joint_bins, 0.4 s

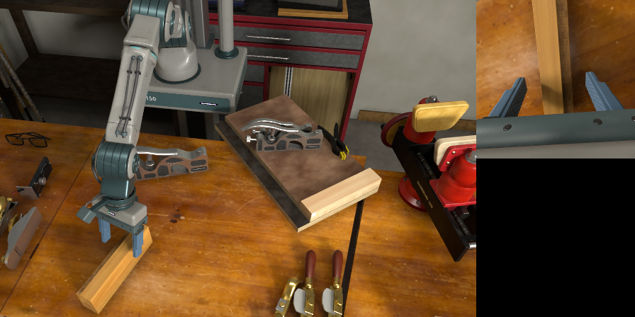R joints -13 53 -12 65 4 48 22, 763 58 82, 25 -8 -97, -30 -95 0, 77. Torso joints 579. Camera 1214 400 876, -68 -11 -72, -16 99 -1

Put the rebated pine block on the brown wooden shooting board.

134 152 130 99 129 133 126 178 128
